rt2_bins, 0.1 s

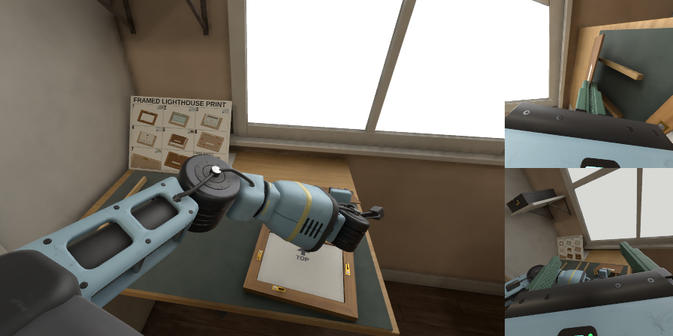R 438 -133 519, 71 69 -11, 69 -72 -7, 110. L 693 63 108, 87 24 -42, -41 -11 -91, 2. Base. Head 26 35. Camera 120 39 589, 74 36 -57, 44 -90 0

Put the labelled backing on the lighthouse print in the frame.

0 128 128 128 128 128 128 0 120 127 135 128 127 128 255 128 128 128 128 128
